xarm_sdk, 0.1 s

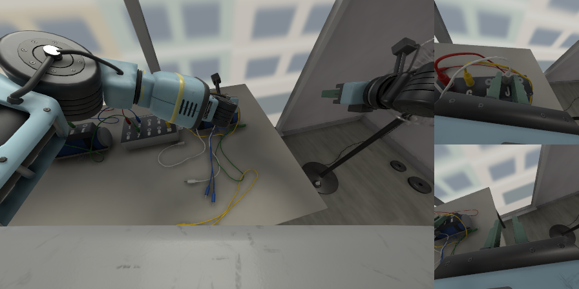R 564 -344 1042, 81 7 -59, 8 -100 1, 25. L 680 -18 932, 88 -3 -48, -3 -100 0, 22. Base. Head 0 54. Camera 185 0 1304, 59 0 -81, 0 -100 0
right.set_servo_cartesian([563.6, -343.9, 1042.5, 179.5, -54.1, 5.2])
right.set_gripper_position(190)
left.set_servo_cartesian([679.5, -18.5, 931.9, 179.8, -61.5, -1.5])
left.set_gripper_position(166)
base.move(0.0, 0.0, 0.0)
head.move(0.0, 54.1)

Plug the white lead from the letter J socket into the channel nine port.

right.set_servo_cartesian([563.8, -343.8, 1041.9, 179.5, -54.1, 5.2])
left.set_servo_cartesian([675.5, -18.5, 933.9, 180.0, -61.4, -1.6])
base.move(0.0, 0.1, 0.0)
